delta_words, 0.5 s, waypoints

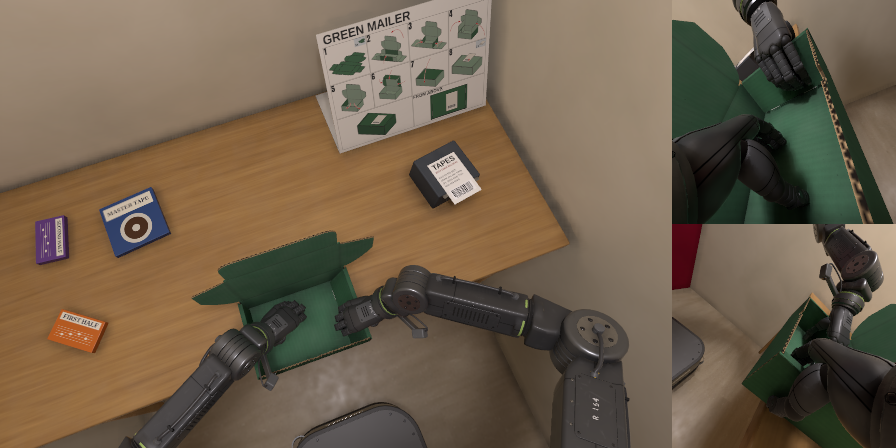R 45 959 106, -4 100 -2, -94 -5 -33, 33, tips 12 20 104, 18 65 105, 4 65 104, -11 63 102, -23 64 92. L -107 974 100, 0 100 0, -70 1 -72, 62, tips 12 0 105, 16 -74 105, 3 -76 105, -11 -79 102, -23 -80 90. Base. Camera 1788, 0 94 34, 100 0 0

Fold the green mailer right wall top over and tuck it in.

R right 2 down 4 away 2 tipnear 1 tipleft 1 close 24t502521494i500488498m500494500r500496500l500498500 L down 10 near 2 tipnear 1 tipleft 1 open 3t501500500i502497501m500498501r500501500l500500500 B499499500
